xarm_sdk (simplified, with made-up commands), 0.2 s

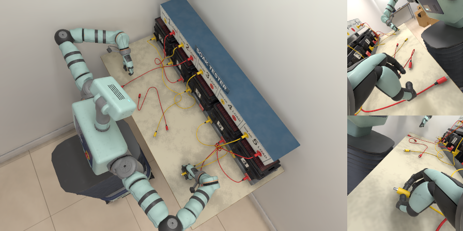R 362 -345 19, -42 9 -90, 17 98 2, 1, tips 14 28 89, 17 48 91, 6 37 57. L 355 319 98, -26 -12 -96, -18 98 -8, 13, tips 14 -21 91, 14 -56 91, 6 -37 62. Base. Camera 207 -456 1265, 20 32 -93, 87 -49 2
right.set_servo_cartesian([362.2, -345.5, 19.2, 179.0, -25.4, 170.4])
right.set_gripper_position(15)
right.move_thumb(14.4, 28.1, 89.5)
right.move_index(16.8, 47.6, 90.7)
right.move_middle(5.5, 36.8, 57.4)
left.set_servo_cartesian([354.5, 319.3, 98.1, -175.4, -16.2, -170.8])
left.set_gripper_position(140)
left.move_thumb(13.9, -20.8, 90.7)
left.move_index(14.3, -56.3, 91.3)
left.move_middle(5.5, -36.9, 62.3)
base.move(0.0, 0.0, 0.0)

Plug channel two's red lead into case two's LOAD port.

right.set_servo_cartesian([366.0, -347.4, 31.9, 178.0, -16.5, 180.2])
right.set_gripper_position(0)
right.move_thumb(16.4, 36.1, 86.1)
right.move_index(17.6, 39.4, 86.3)
right.move_middle(5.6, 36.7, 55.4)
left.set_servo_cartesian([337.5, 312.0, 86.6, -179.0, -26.2, -168.5])
left.set_gripper_position(112)
left.move_thumb(13.9, -23.8, 89.7)
left.move_index(14.3, -52.3, 90.3)
left.move_middle(4.5, -36.9, 62.4)
